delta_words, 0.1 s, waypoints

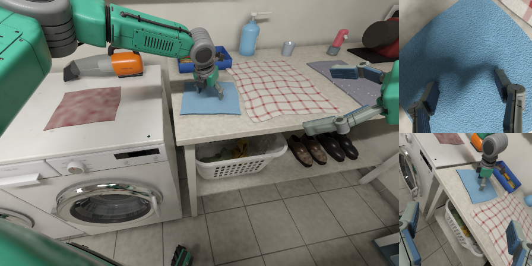R 209 174 248, -56 55 63, 56 -31 77, 116. L 41 379 574, 18 93 33, 88 0 -48, 82. Base. Camera 1274, 0 73 69, 100 0 0

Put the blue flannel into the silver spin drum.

R right 0 L down 1 tipaway 0 close 10 B500500500
